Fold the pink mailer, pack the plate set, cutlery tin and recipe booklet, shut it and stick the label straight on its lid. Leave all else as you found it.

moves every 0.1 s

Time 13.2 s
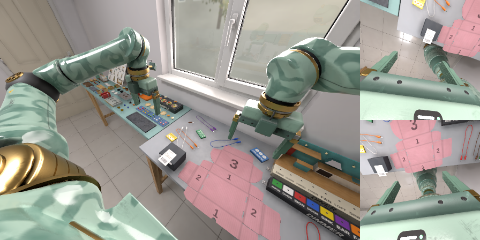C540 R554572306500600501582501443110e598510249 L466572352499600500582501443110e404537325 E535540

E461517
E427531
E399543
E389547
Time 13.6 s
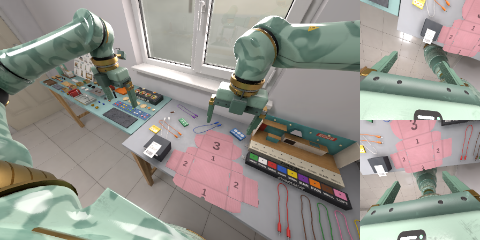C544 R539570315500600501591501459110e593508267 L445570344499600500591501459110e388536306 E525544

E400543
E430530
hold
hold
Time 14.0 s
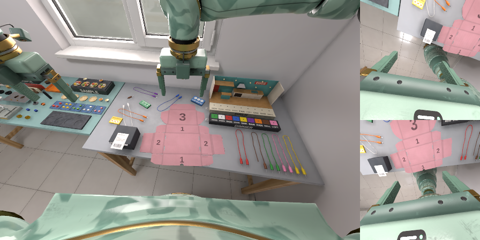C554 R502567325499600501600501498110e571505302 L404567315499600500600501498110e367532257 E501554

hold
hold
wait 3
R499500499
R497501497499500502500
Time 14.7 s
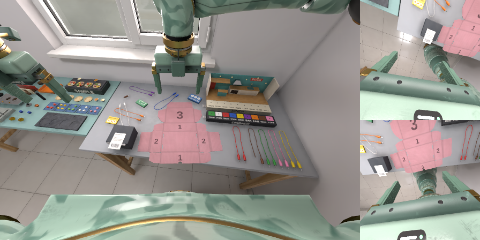C554 R500567325499600501600501500110e569504303 L403566313499600500600501500110e366532255 E500554

R492502494496501505500
R488503490494502508500e502505502
R482503486492502510500e501505502
R477502482489503513500e502510504
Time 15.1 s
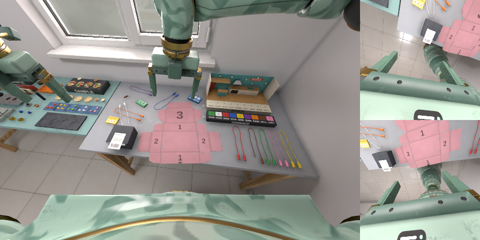C554 R495568321489599493599511497110e570507304 L403566313499600500600501500110e366532255 E500554

R471500479486505516500e503513505
R467497478484507519500e505515505
R464491477481510521500e505519506
R461485477478512523500e507522506
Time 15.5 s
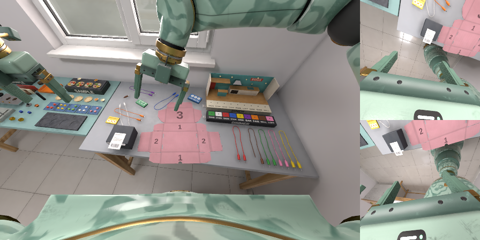C554 R484568314467592477594530486110e571513306 L403566313499600500600501500110e366532255 E500554

R459478479475515524500e507524506
R459471484472518525500e508526505
R461464492468521525500e508528505
R465458504464524525500e509531504
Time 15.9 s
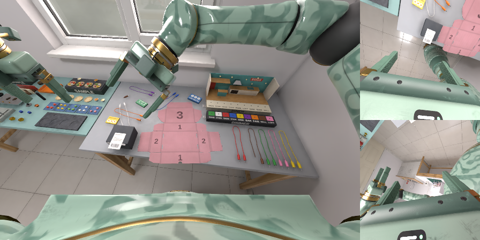C554 R465556306429557458569547446110e573523309 L403566313499600500600501500110e366532255 E500554

R470455517461527523500e508531503
R478458530458529521500e508533502
R486464543455531519500e510533500
R495474555452532517500e509534499
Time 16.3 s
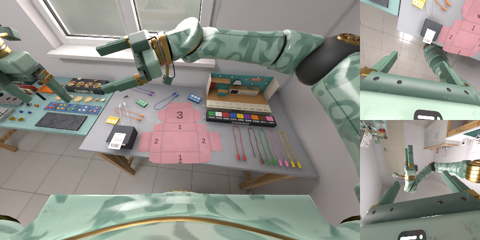C554 R455538317404509474527516405110e577535309 L403566313499600500600501500110e366532255 E500554

R504488563450532514500e509535497
R513506568448531511500e508535496
R520523567446530508500
R525542561445528505500
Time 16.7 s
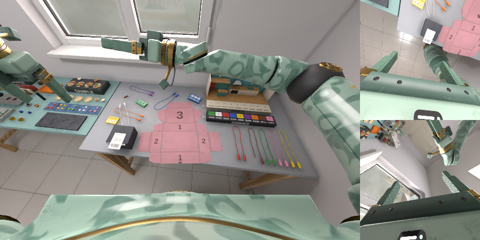C554 R458538340401490514492455411110e580548308 L403566313499600500600501500110e366532255 E500554

R529558551445527502500e508535491
R532570537445524500500e508534489
R533577521446522498500e508532488
R534580507447520496500e508528488
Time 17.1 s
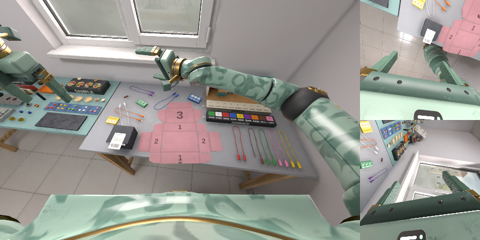C554 R471567361415519549471405487110e583561304 L403566313499600500600501500110e366532255 E500554

R535580495449518495500e508525488
R536576485450516494500e509520488
R539569479453516493500e509516489
R541559476456516492500e510512490
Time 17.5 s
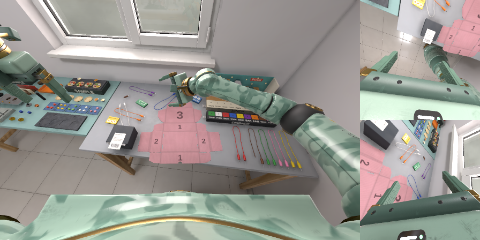C554 R486599356430560539470426560110e587571299 L403566313499600500600501500110e366532255 E500554

R542549476461516491500e510508492
R541540478466516490500e509505494
R539532481470515490500e508503495
R536525483475514491500e507501496
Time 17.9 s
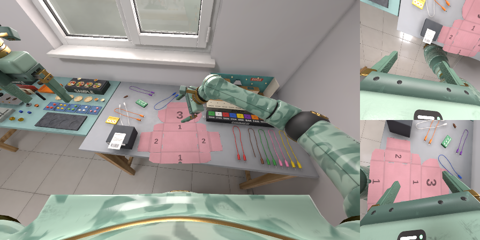C554 R503616347445582517482469593110e592574295 L403566313499600500600501500110e366532255 E500554

R532519486479513492500e507500496
R527514489484510493500e506499497
R521509491488508494500e504499499
R515506493491506495500e503499499
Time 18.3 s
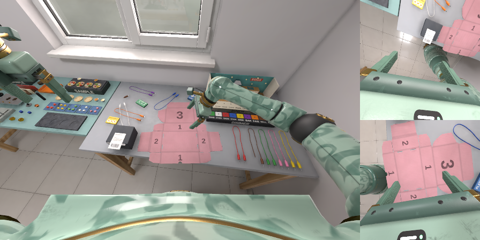C554 R515623342455589503496495600110e595574294 L403566313499600500600501500110e366532255 E500554

R509503496495503497500e501500500
R504501499498501499500
hold
hold
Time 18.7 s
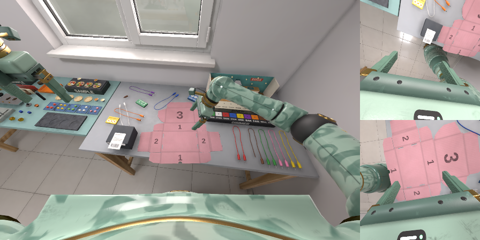C554 R517624341458591499499500600110e595574293 L403566313499600500600501500110e366532255 E500554

R490519502500500500490 L515513496500507500491
R480540504500500500480 L531526492500514500482
R475551505 L538532490499518499500
R477547506501500500500 L537532491499518499490
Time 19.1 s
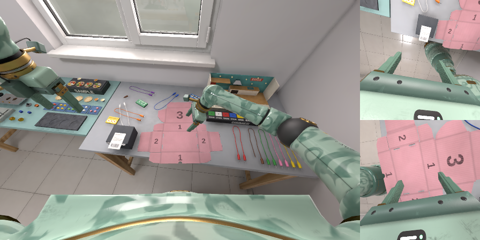C554 R511638342458591499499501600090e586580293 L413575311500600499599500484092e367534257 E500554

R486529503 L537532490500518499500
R495511500 L538531490500518499491
L538530490500518499500
L537531490500518499491
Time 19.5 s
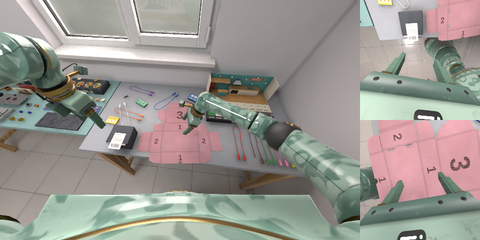C554 R507645343458591499499500600090e581583293 L428588307500600499591499459073e370539265 E500554

L536532490500517499500
L536532490499517499491
L537531491499518499500
L537530491500518499491
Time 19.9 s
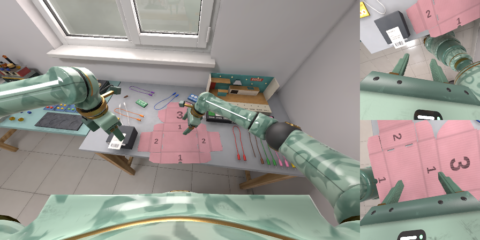C554 R507645343458591500499500600090e581583293 L444602303500600497577498437055e377547276 E500554

L536531491500517499500
L536531491500517499491
L536531491500518499500
L536531491500518499490
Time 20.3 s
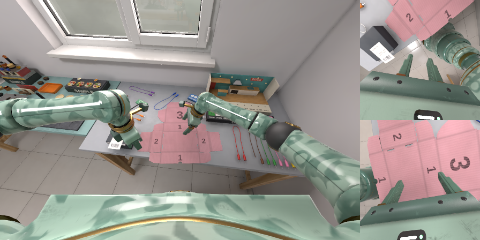C554 R507645343458591500499500600090e581583293 L459615299501600496559497419037e388558286 E500554

L536531491500517499500
L536531491500517499491
L536531492500517499500
L536531492500517499492
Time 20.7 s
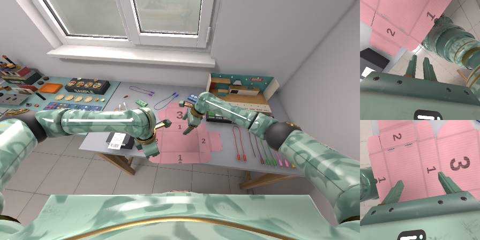C554 R507645343458591500499500600090e581583293 L474629296501600496536496407018e402569292 E500554

L535531492500518499500
L535531492500518499490
L535531492500518499500
L533529493500516499500
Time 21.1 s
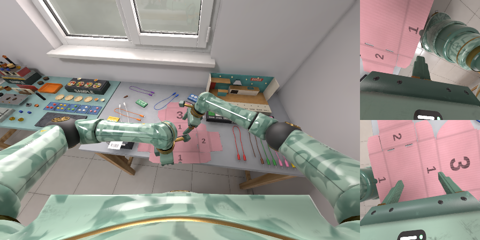C554 R507645343458591500499500600090e581583293 L487641293500600495514495401000e418580293 E500554

L521518496501510500500
L507507499
Le499503497
hold
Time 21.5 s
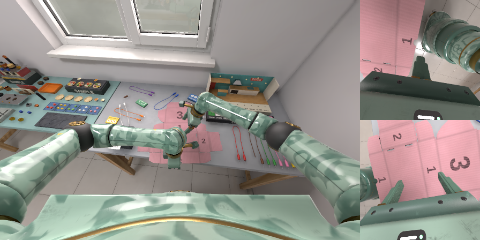C554 R507645343458591500499500600090e581583293 L495647291500600495501495400000e424584293 E500554

hold
R500516500 L501517498
R501532501 L501533497
R501537500 L501536496500501499500
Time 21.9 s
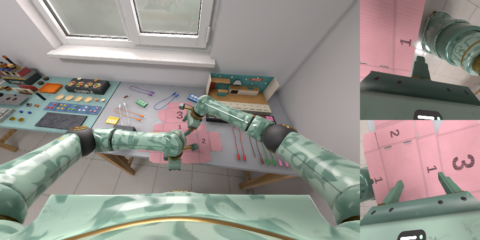C554 R507650343458591499499500600090e578586292 L495652291499600495501495400000e424588290 E500554

R501530500 L500530498
R500523500 L500523499500500500500
R501517500 L500516500
R500509500 L500508500
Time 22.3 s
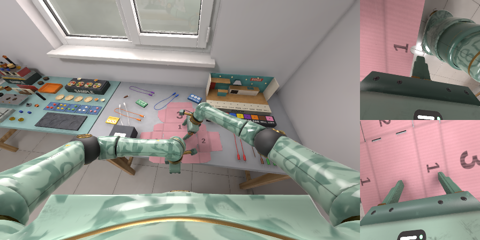C554 R507662344457590500499500600089e573589290 L495665290500600495501495400000e426592286 E500554

L500503500
R501507499
hold
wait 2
L500500502
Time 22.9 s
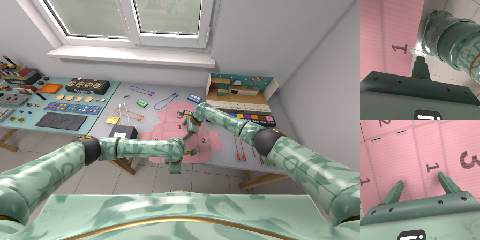C554 R507662344457590500499499600090e573589291 L495665290500600495501495400000e426593286 E500554

hold
L500499501
L500499501
hold
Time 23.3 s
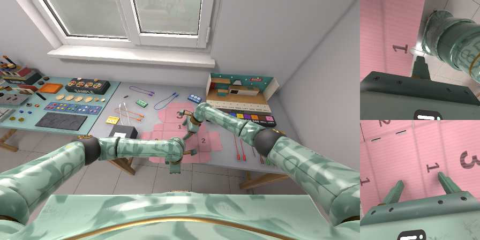C554 R507662344457590500499499600090e573589291 L495665291500600495501495400000e426593286 E500554

hold
R501508499 L500500507
R500510500 L500499512501500500500
L500492511507500500500
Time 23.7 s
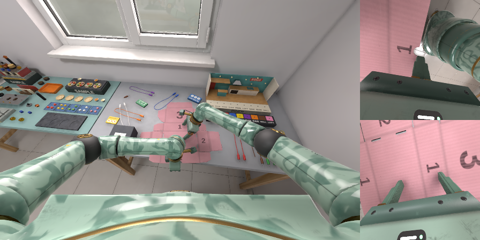C554 R507662344457590500499499600090e573589291 L495665293500600495501495400000e426592287 E500554

L499485507515500500500
L499481509519500500500
L500482509519500500500
L500484512519500500500
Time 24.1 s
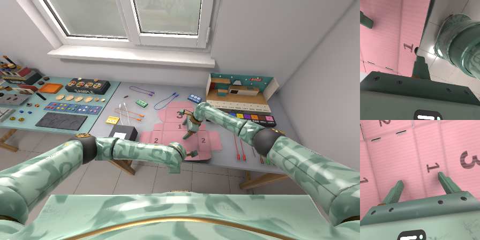C554 R507662345457590500499500600090e573589291 L495659295499598518500518402000e424591287 E500554

L500486515519500500500
L500486521519500499500
L500487528517500499500
L500490536508499500500
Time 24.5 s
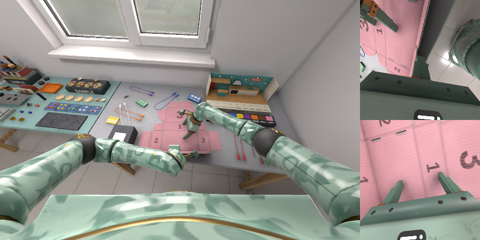C554 R507662345457590500499499600090e573589291 L495653302500591542500542409000e424592287 E500554

L500496541499499500500
L500500540494500500500
L499503535493500500500
L499503528494500500500
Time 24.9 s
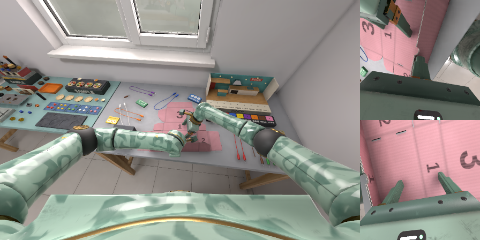C554 R507662345457590500499499600090e573589291 L495653317500594535500535406000e425587292 E500554

L499503522495500500500
L500506516495500500500
L500507513495500500500
L500509511494500500500
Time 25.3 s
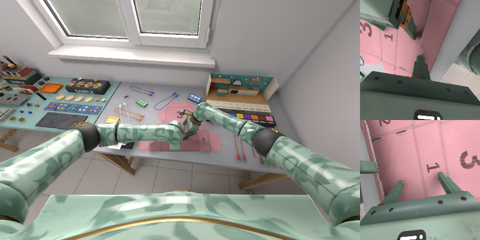C554 R507662345457590500499499600090e573589291 L495655322500596528500528404000e427585294 E500554

L500510510494500500500
L499508509
hold
hold
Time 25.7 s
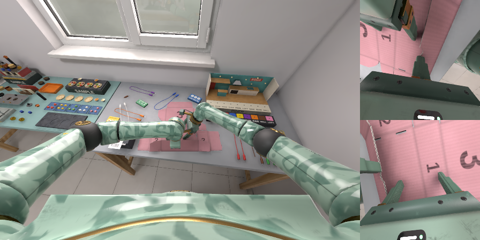C554 R507662345457590500499499600090e573589291 L495656323499597522500522403000e428584295 E500554

hold
hold
hold
hold
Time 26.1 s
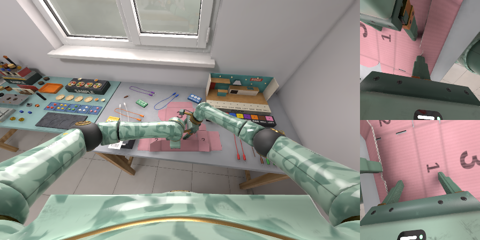C554 R507662345457590500499499600090e573589291 L495656323499597522500522403000e428584294 E500554

L500507507497500499500
L500510508495500499500
hold
L499507507499499500500
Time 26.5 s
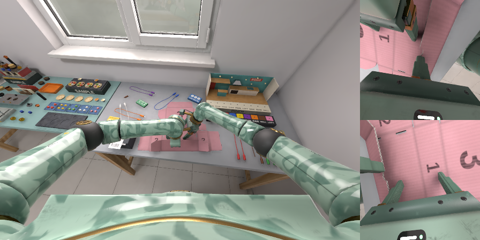C554 R507662345457590500499499600090e573589292 L495657324500599517501517402000e429584295 E500554

L496500509500493499500
L492491511500486498500
L487487512500483497500
L486488510499482497500e488492503
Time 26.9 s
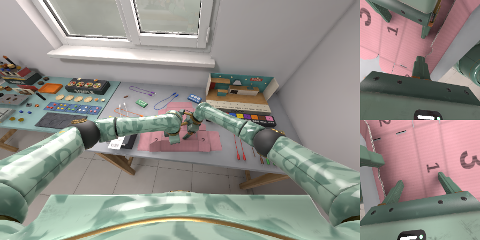C554 R507662344457590500499499600090e573589291 L491653327500599516520516403000e426583295 E500554

L484493510499482498500
L484499511498482499500
L483503512498482499500
L483504512498482499500
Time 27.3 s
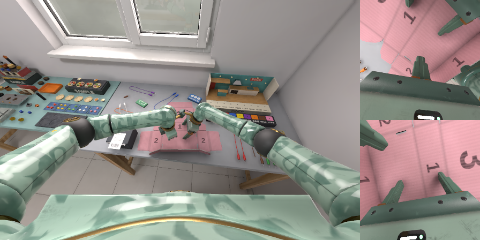C554 R507662344457590500499499600090e573589291 L485653331498599514545513412000e423581295 E500554

L482505512499482499500
L482505512499483499500
L482505512498483499500
L482505512498482499500
